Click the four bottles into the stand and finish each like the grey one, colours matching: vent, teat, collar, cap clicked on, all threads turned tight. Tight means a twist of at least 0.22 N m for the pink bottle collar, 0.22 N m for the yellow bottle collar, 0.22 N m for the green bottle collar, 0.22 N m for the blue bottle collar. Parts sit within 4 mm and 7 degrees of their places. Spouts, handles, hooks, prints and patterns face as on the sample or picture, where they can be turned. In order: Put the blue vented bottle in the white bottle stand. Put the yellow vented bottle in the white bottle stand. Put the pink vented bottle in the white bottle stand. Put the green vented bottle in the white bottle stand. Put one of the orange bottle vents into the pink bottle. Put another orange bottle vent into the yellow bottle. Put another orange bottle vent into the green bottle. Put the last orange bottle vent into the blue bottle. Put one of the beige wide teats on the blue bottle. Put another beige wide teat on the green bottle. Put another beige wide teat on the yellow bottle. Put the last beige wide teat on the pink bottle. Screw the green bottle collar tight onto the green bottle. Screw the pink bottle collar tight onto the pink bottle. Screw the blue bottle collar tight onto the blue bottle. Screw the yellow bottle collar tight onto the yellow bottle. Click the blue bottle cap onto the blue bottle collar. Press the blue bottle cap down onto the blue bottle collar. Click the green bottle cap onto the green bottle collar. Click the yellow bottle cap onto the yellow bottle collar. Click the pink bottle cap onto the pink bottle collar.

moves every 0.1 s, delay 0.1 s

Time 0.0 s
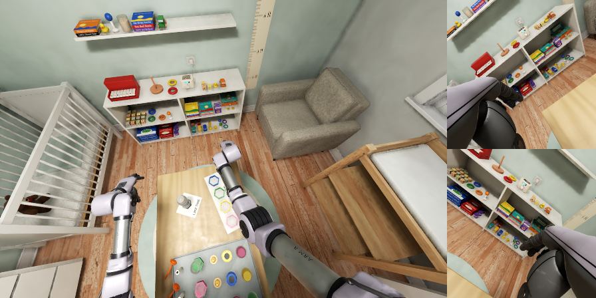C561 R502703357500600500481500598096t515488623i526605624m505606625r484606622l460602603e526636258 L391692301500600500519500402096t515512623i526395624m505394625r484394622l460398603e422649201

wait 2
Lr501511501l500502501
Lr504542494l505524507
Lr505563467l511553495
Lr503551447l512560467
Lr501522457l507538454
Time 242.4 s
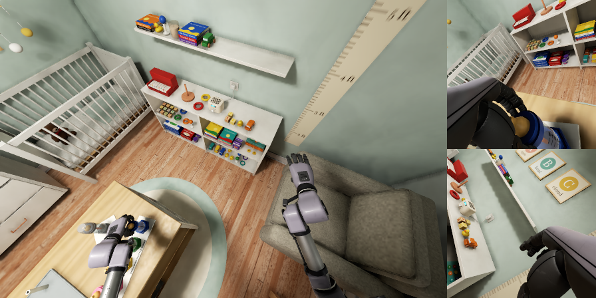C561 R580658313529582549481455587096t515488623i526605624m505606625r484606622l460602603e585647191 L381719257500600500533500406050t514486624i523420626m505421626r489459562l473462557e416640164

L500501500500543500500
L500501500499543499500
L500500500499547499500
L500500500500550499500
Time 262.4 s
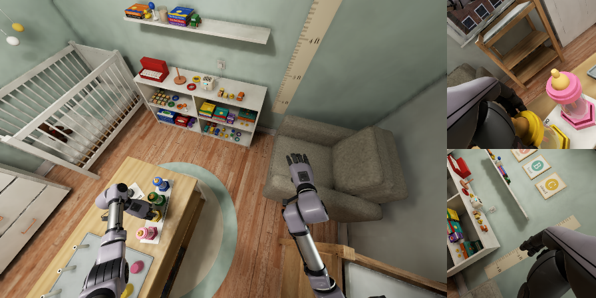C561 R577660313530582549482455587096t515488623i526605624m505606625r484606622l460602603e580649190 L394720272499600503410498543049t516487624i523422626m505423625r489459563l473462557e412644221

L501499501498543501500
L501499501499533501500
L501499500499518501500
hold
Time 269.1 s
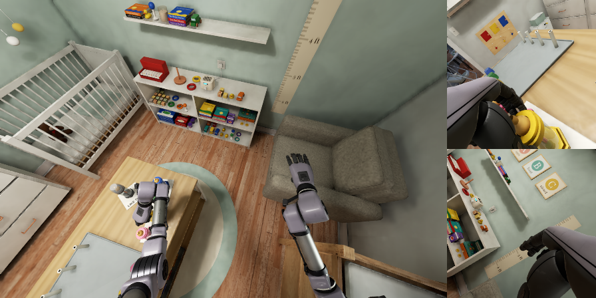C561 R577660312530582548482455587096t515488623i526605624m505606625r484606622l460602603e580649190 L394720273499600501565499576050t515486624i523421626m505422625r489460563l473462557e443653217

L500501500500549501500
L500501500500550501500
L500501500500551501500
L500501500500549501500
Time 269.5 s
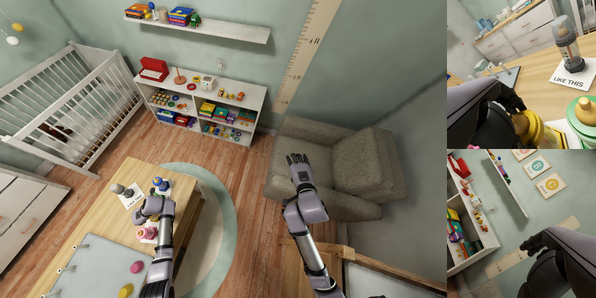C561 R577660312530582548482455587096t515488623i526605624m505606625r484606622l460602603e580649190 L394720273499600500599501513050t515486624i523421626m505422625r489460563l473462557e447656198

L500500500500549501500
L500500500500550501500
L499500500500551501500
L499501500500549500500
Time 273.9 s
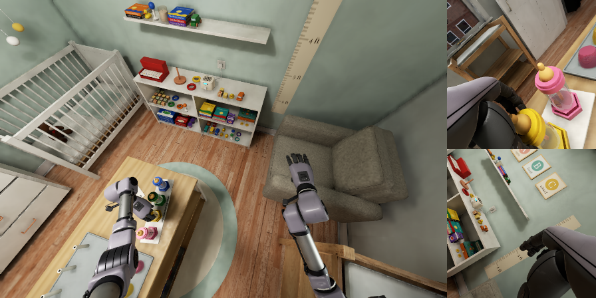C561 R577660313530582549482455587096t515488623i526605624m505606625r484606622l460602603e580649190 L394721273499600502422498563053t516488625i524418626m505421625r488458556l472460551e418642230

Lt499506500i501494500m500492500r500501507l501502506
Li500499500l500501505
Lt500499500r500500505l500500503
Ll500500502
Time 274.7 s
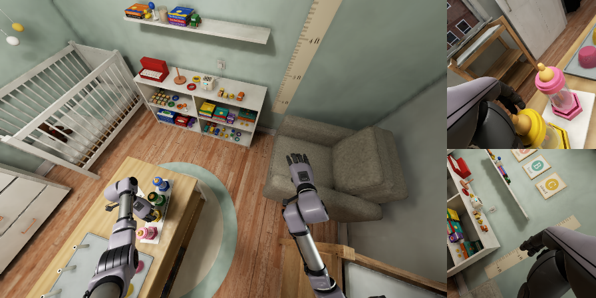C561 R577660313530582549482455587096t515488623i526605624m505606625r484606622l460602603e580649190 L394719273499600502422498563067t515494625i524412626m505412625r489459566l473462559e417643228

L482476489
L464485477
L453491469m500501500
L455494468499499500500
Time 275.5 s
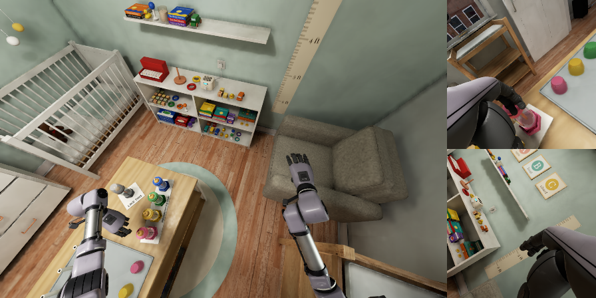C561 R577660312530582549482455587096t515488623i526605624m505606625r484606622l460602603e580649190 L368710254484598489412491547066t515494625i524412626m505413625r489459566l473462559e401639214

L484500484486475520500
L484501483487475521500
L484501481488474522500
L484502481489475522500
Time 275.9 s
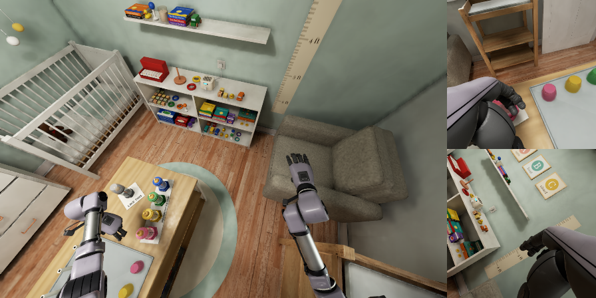C561 R577660313530582549482455587096t515488623i526605624m505606625r484606622l460602603e580649190 L360710246465585461406469515066t515494625i524412626m505413625r489459566l473462559e401640212

L484502480490475522500
L485502480491475522500
L485502478492475522500
L485503477493475523500
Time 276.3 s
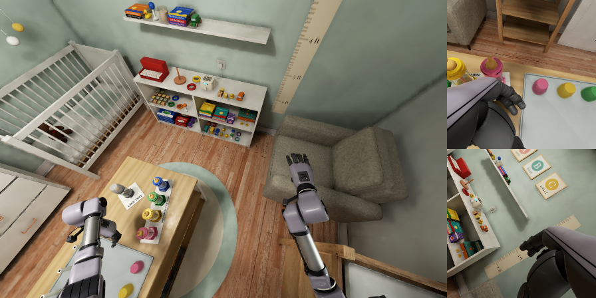C561 R577660313530582549482455587096t515488623i526605624m505606625r484606622l460602603e580649190 L353710236460566436421440488066t515494625i524412626m505413625r489459566l473462559e400640210

L486503476494475524500
L486503474495475525500
L487503473497475525500
L487503473498476525500
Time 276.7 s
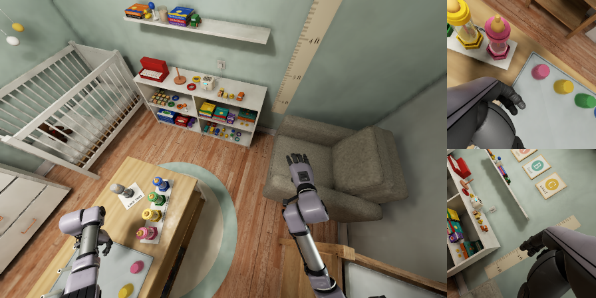C561 R577660313530582549482455587096t515488623i526605624m505606625r484606622l460602603e580649190 L347710224467547418455416470066t515494625i524412626m505413625r489459566l473462559e399640203

L489503472500476524500
L490503470501476525500
L490503468502476526500
L492503468504477525500
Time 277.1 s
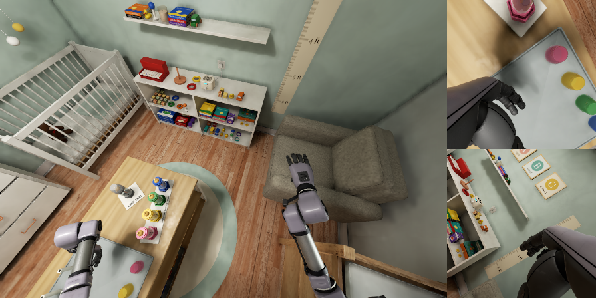C561 R577660312530582548482455587096t515488623i526605624m505606625r484606622l460602603e580649190 L344711213480539410495408462066t515494625i524412626m505413625r489459566l473462559e398640194

L493503467506477525500
L495503464507477526500
L497504463508477525500
L498504464510478524500
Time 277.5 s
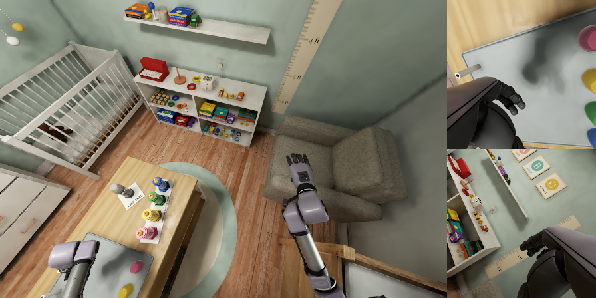C561 R577660312530582548482455587096t515488623i526605624m505606625r484606622l460602603e581649190 L342713197498544410547421461066t515494625i524412626m505413625r489459566l473462559e395634173

L500504462512478525500
L503504460514478524500
L506505459516479523500
L507505460517479522500
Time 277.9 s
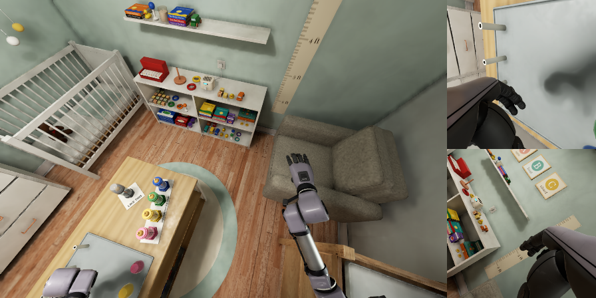C561 R577660312530582548482455587096t515488623i526605624m505606625r484606622l460602603e581649190 L343715181506562422581452468066t515494625i524412626m505413625r489459566l473462559e394624155

L509506458519479521500
L511507456521479520500
L514509456522479518500
L517511457524478516500
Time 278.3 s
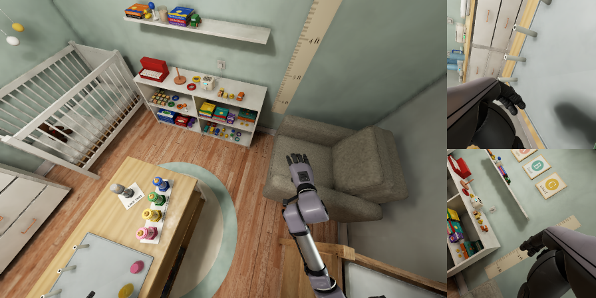C561 R577660313530582548482455587096t515488623i526605624m505606625r484606622l460602603e581649190 L347719163505584445598485486066t515494625i524412626m505413625r489459566l473462559e398613140

L518513457525478513500
L518515458525478511500
L520519460525477509500
L521523462525477507500
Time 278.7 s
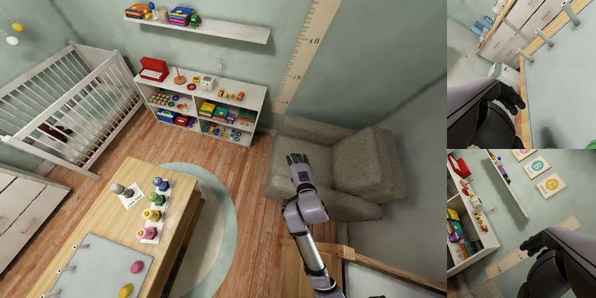C561 R577660313530582549482455587096t515488623i526605624m505606625r484606622l460602603e580649190 L354725149503597476599500512066t515494625i524412626m505413625r489459566l473462559e405609132

L517526472519482504500
L511525483511488502500
L505517494506494501500
L502506498
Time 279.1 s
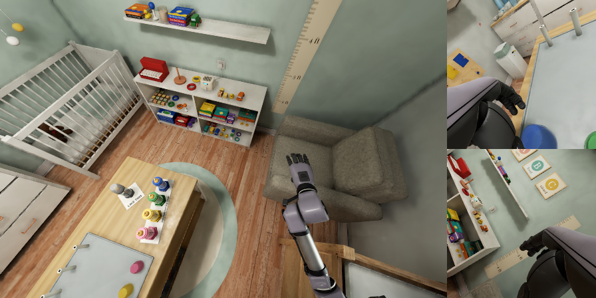C561 R577660313530582549482455587096t515488623i526605624m505606625r484606622l460602603e580649190 L361736139500600500594500535066t515494625i524412626m505413625r489459566l473462559e417617130

hold
hold
L501512499499499500500m500501500
L502524498t500496500i500504500m500505500
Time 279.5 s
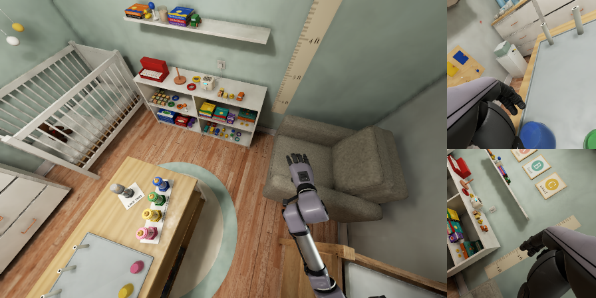C561 R576660312530582549482455587096t515488623i526605624m505606625r484606622l460602603e580649190 L360738138500600500593500536066t515494625i524412626m505413625r489459566l473462559e418619131

L503526500
L501519500t500496500i500504500m500505500
L500512500t500496500i500504500m500505500
L500506500t500496500i500504500m500505500
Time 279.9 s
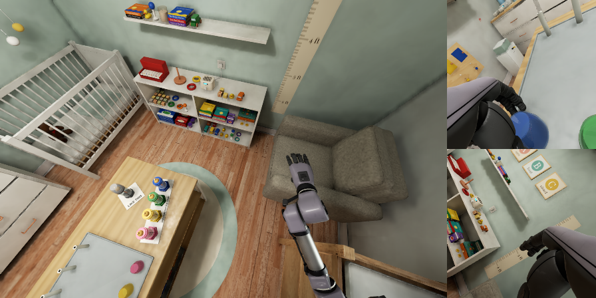C561 R577660313530582549482455587096t515488623i526605624m505606625r484606622l460602603e580649190 L361746139500600500593500536057t515490625i524416626m505418625r489459566l473462559e420627137

Lt500496500i500505500m500505500
Lt500496500i500505500m500505500
Lt500501500i500505500m500499500
Li499506500m500499500
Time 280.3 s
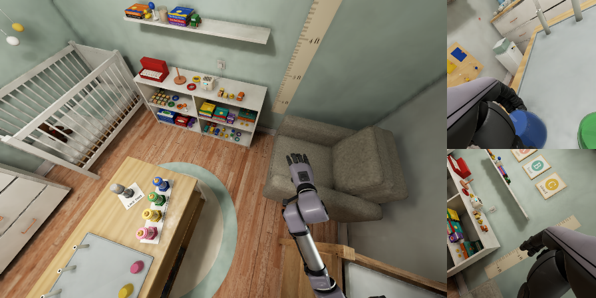C561 R577660312530582549482455587096t515488623i526605624m505606625r484606622l460602603e580649190 L361747139500600500593500536050t515488625i523422626m505423625r489459566l473462559e420628138

Lt500494499i500503499m500503499
Lt501479497i499508499m500510498r500500498l500500498
L500498500t503466493i499513497m500516496r500500497
L500486502t503465491i499516496m500516495l500500497
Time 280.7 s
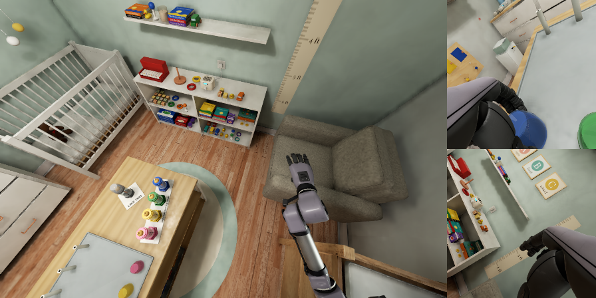C561 R577660313530582549482455587096t515488623i526605624m505606625r484606622l460602603e580649190 L361747139500600500593500536047t515486624i523424625m505424625r489459565l473462558e420628138

L501473506500501500500t503465491i499519496m500518495r500500497
L503465517500502500500m500519495r500500497l500500498
L506462530500502500500l500500498
L508465539500502500500t504465490r500500497l500500498
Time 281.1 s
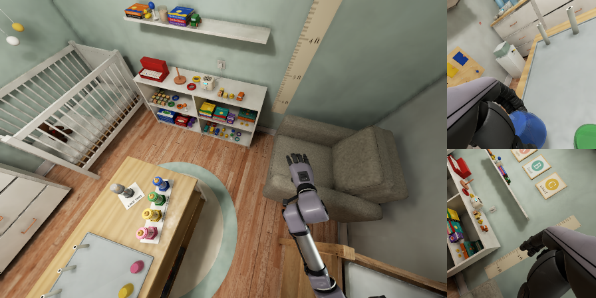C561 R577660312530582549482455587096t515488623i526605624m505606625r484606622l460602603e580649190 L362735143500600499594500534043t515484624i523426625m505426625r489459561l473462555e418619130

L509469544500503500500
L509474548501503500500i499516496m500516494r500499497l500499498
L510476551501503500500
L510480551500503500500
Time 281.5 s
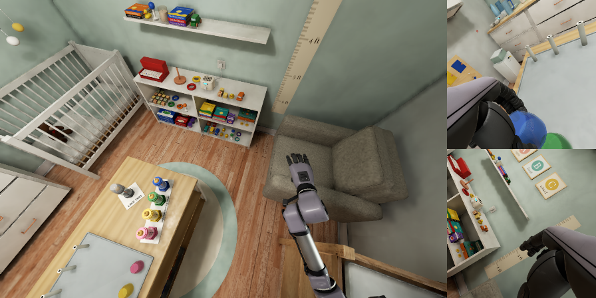C561 R577660313530582549482455587096t515488623i526605624m505606625r484606622l460602603e580649190 L366722162500600500595500531043t515484624i523426625m505426625r488459558l473462553e413609127

L510482551500503500500r500499499l500499499
L510483552500503500500
L510484553500503500500
L510486552501503500500
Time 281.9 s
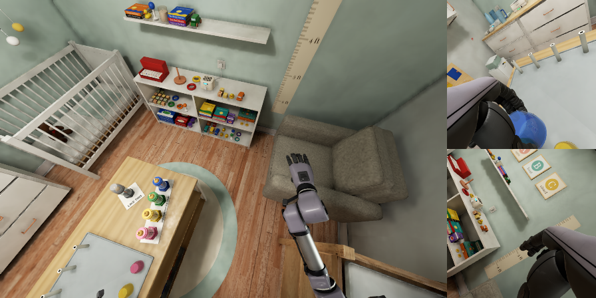C561 R577660312530582549482455587096t515488623i526605624m505606625r484606622l460602603e580649190 L371714186500600499596501526043t515484624i523426625m505426625r488458556l472461552e411615131

L510486553501503500500
L510487551500503500500
L510488552500503500500
L511489553500503500500
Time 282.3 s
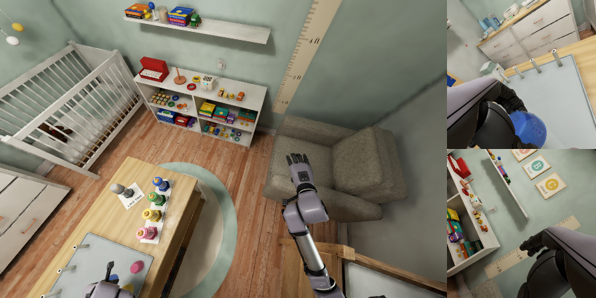C561 R577660312530582549482455587096t515488623i526605624m505606625r484606622l460602603e580649190 L375709206500600500597500523043t515484624i523426625m505426625r488458556l472461552e415624137

L510490553500503500500
L510491553500503500500
L510491552500503500500
L511492552
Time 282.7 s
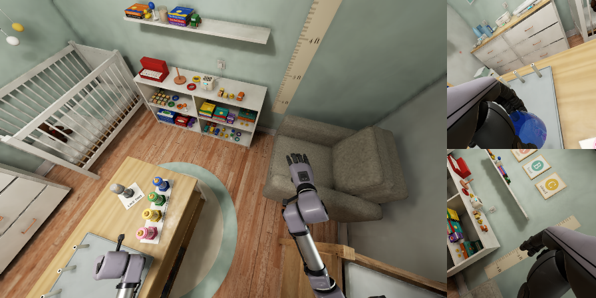C561 R577660312530582549482455587096t515488623i526605624m505606625r484606622l460602603e580649190 L380704231500600499598500518043t515484624i523426625m505426625r488458556l472461552e426644158

L511492553501502500500
L510493553501503500500
L510494553500503500500
L511494553500503500500
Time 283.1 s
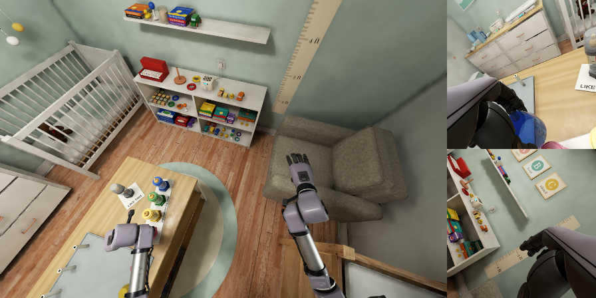C561 R577660312530582549482455587096t515488623i526605624m505606625r484606622l460602603e580649190 L384701254500600500599500514043t515484624i523426625m505426625r488458556l472461552e436653180

L511494555500503500500
L510495552500503500500
L510496553501503500500
L511497554501503500500
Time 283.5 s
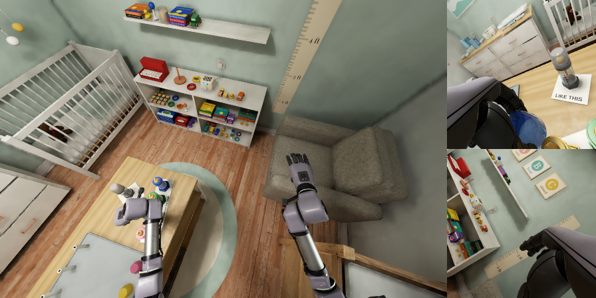C561 R577660312530582549482455587096t515488623i526605624m505606625r484606622l460602603e580649190 L389699274500600499599500510043t515484624i523426625m505426625r488458556l472461552e441655197

L511498554500503500500
L510499552500503500500
L510500553501503500500
L510503552501503500500
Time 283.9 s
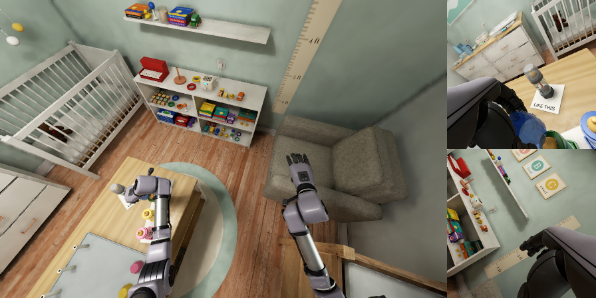C561 R577660313530582549482455587096t515488623i526605624m505606625r484606622l460602603e580649190 L394698300500600499600500506042t515484624i523426625m505426625r488458556l472461552e446651224

L511506551
L509510541500502500500
L506513528500502500500
L502510513
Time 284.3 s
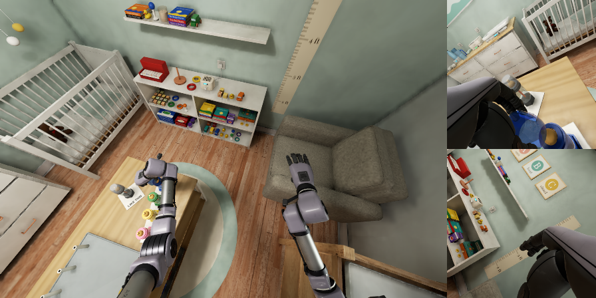C561 R577660313530582549482455587096t515488623i526605624m505606625r484606622l460602603e580649190 L398702317500600499600500502042t515484624i523426625m505426625r488458556l472461552e446642240

hold
hold
hold
hold
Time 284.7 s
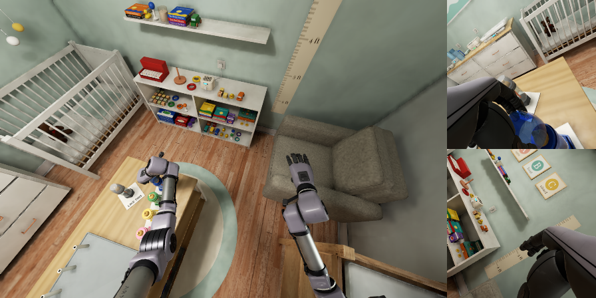C561 R577660312530582549482455587096t515488623i526605624m505606625r484606622l460602603e580649190 L398703318500600499600500502042t515484624i523426625m505426625r488458556l472461552e446642242

hold
hold
L500501499
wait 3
L499512501
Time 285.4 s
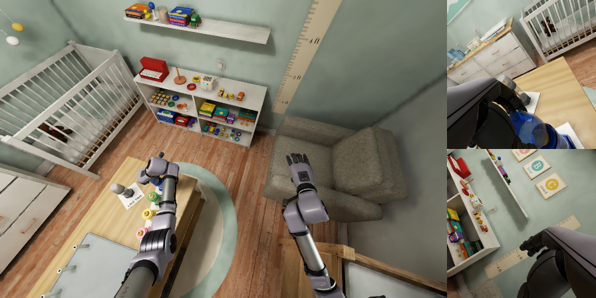C561 R577660313530582549482455587096t515488623i526605624m505606625r484606622l460602603e580649190 L398703318500600499600500502042t515484624i523426625m505426625r488458556l472461552e446642241

L498524501
L498526500
L499519500
L500511500
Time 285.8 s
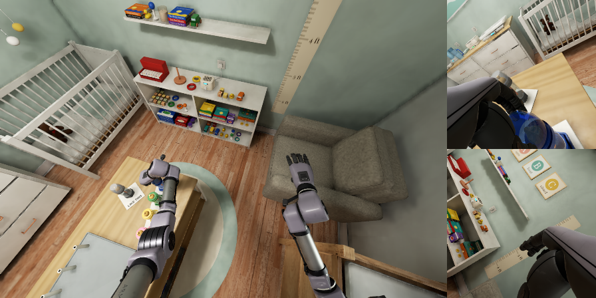C561 R577660312530582549482455587096t515488623i526605624m505606625r484606622l460602603e580649190 L397712318500600499600500502044t515484624i523426625m505425625r488458556l472461552e444640244

hold
hold
hold
L501502500t504463489m500519493r500499499l500499499
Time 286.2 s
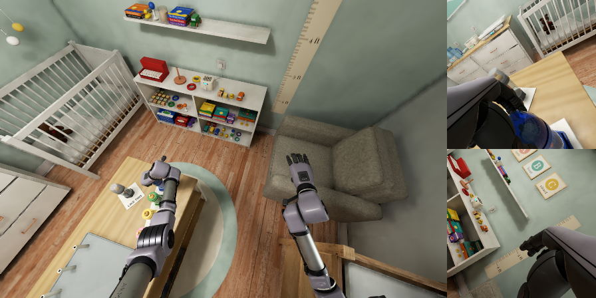C561 R577660313530582549482455587096t515488623i526605624m505606625r484606622l460602603e580649190 L397714318500600500600500502045t515485624i523425625m505425625r488458556l472461552e444640244

L501504499
L501506498
L502508496
L503509495
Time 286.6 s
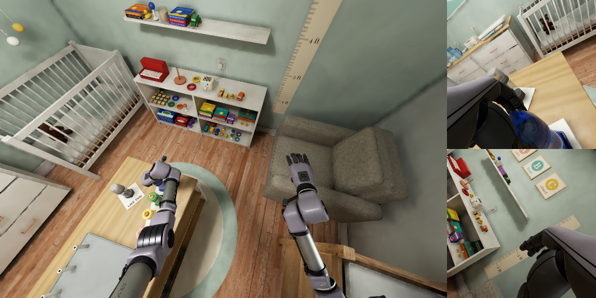C561 R577660313530582549482455587096t515488623i526605624m505606625r484606622l460602603e580649190 L397715318500600500600500502046t516486624i523425625m505425625r488457555l472460551e444640245

L503511494
hold
Lt502462489i499519496m500518495
hold
hold
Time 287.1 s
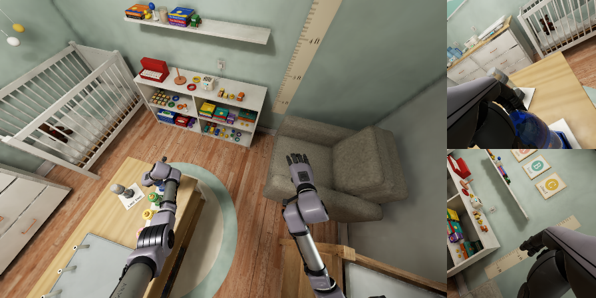C561 R576660313530582549482455587096t515488623i526605624m505606625r484606622l460602603e580649190 L397715318500600500600500502046t516486624i523425625m505425624r488457555l472460551e444640244

L504512493t504452483i498523493m500522492
L504514493t505450482i498525493m500524492
L504515492t505450481
L505516491
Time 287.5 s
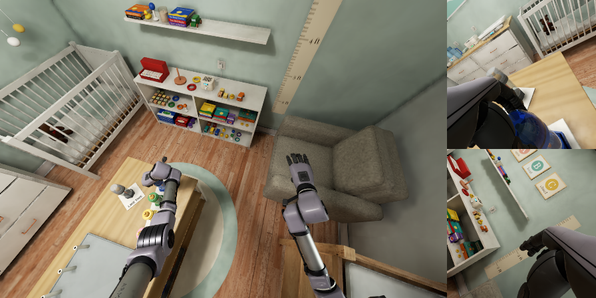C561 R576661310530582549482455587096t515488623i526605624m505606625r484606622l460602603e581650188 L397717316500600501600500502045t515486624i523425625m505425624r488457555l472460551e444641242

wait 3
L503511493t502473495i499513498m500513497
L502507495t500501500i500501500m500501500
L501505497i500499500m500499500
L501501499499501500500
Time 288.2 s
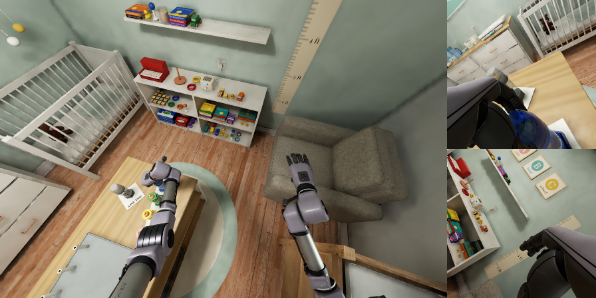C561 R577660313530582549482455587096t515488623i526605624m505606625r484606622l460602603e580649190 L397715318500600500600500502050t516488624i523424625m505424625r488457555l472460551e444639245

L501491499t500499500
L501480499500503500500t499500500i500499500m500499500
L500471500500507500500t500504500i500496500m500496500
L500467500500511500500t500506500i501492500m500492500r500502504l500501504
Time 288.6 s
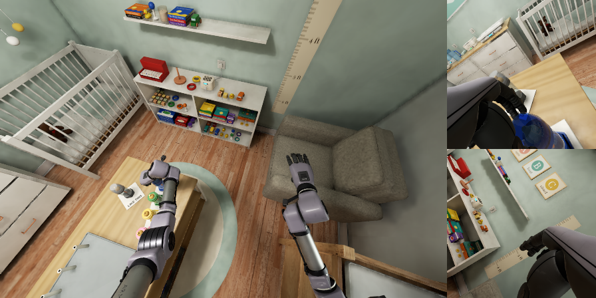C561 R577660313530582549482455587096t515488623i526605624m505606625r484606622l460602603e580649190 L397708318500600500600500497052t515489624i523422625m505422625r488457555l472460551e445642241

L500471500500511500500t500507500i501490500m500489500r500501505
L500478500500509500500t500507500i501490500m500489500r500501505l500501504
L500488500t500504500i501494500m500494500r500501506l500501504
Ll500501504
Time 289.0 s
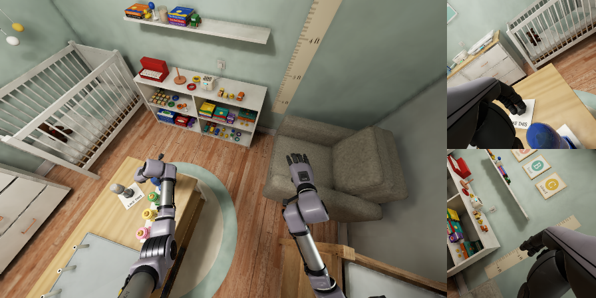C561 R577660313530582549482455587096t515488623i526605624m505606625r484606622l460602603e580649190 L397698318500600500599500484071t515496624i524411625m505410625r488458561l473461555e446645237

Lr500501504l500501504
Lr500501502l500501502
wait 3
Lt500503501i500496501m500498501r500501505l500501501
Lt500509500i501491500m500492501r500498527l501503514
